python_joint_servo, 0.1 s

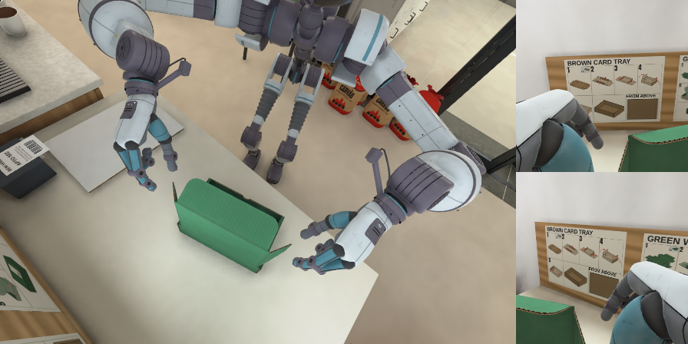R joints 138 63 -90 117 61 -48 82, 802 -169 228, 28 50 -82, 96 -12 26, 30, tips 22 23 153, 22 93 155, 9 54 92. L joints 107 55 -50 107 72 -57 51, 836 181 231, 19 -55 -81, -96 6 -26, 31, tips 21 -23 153, 22 -93 155, 9 -54 93. Torso joints 269. Base. Camera 1017 52 740, -52 -4 -85, -33 93 16
right.servo_j([2.416, 1.095, -1.566, 2.038, 1.067, -0.842, 1.428])
right.gripper.move(0.030)
right.move_thumb(0.022, 0.023, 0.153)
right.move_index(0.022, 0.093, 0.155)
right.move_middle(0.009, 0.054, 0.092)
left.servo_j([1.873, 0.969, -0.872, 1.860, 1.257, -0.990, 0.884])
left.gripper.move(0.031)
left.move_thumb(0.021, -0.023, 0.153)
left.move_index(0.022, -0.093, 0.155)
left.move_middle(0.009, -0.054, 0.093)
torso.move(0.269)
base.move(0.000, 0.000, 0.000)

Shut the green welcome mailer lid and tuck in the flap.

right.servo_j([2.441, 1.083, -1.615, 1.930, 1.302, -0.689, 1.006])
right.gripper.move(0.031)
right.move_middle(0.009, 0.054, 0.093)
left.servo_j([1.886, 0.929, -0.874, 1.739, 1.453, -0.964, 0.496])
left.move_thumb(0.021, -0.024, 0.154)
